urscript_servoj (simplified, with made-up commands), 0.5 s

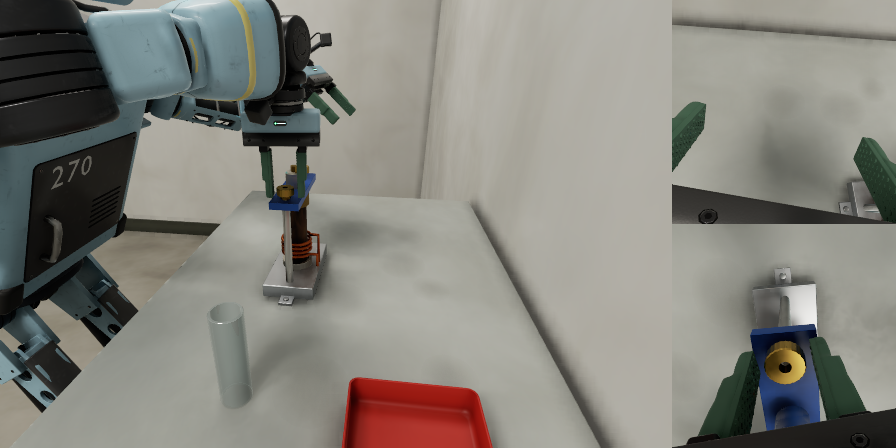R joints 126 23 -90 96 -79 93 156, 486 -68 1047, 0 0 -100, -99 -12 0, 38. L joints 81 47 -30 125 -127 95 38, 542 248 1118, 72 -17 -67, -23 -97 0, 110. Torso joints 432. Base. Camera 628 -630 1251, -10 90 -42, 99 11 1
right: servoj([2.1937, 0.3970, -1.5747, 1.6671, -1.3750, 1.6243, 2.7210])
right: rq_move(166)
left: servoj([1.4186, 0.8275, -0.5317, 2.1835, -2.2083, 1.6587, 0.6644])
left: rq_move(0)
set_torso([0.432])
set_base([0.000, 0.000, 0.0000])

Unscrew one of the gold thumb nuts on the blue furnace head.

right: servoj([2.1908, 0.3965, -1.5717, 1.6649, -1.3766, 1.6268, 2.6855])
right: rq_move(254)
left: servoj([1.4192, 0.8274, -0.5320, 2.1827, -2.2084, 1.6585, 0.6640])
